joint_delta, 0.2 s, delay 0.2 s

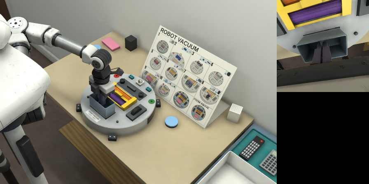R joints -59 103 87 139 75 84 -70, 533 -61 905, -8 1 -100, -15 -99 0, 2. Torso joints 606. Base. Camera -98 -742 1906, 55 42 -72, 61 -79 0

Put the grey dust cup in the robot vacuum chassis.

R504496512496510496502498 B500500500
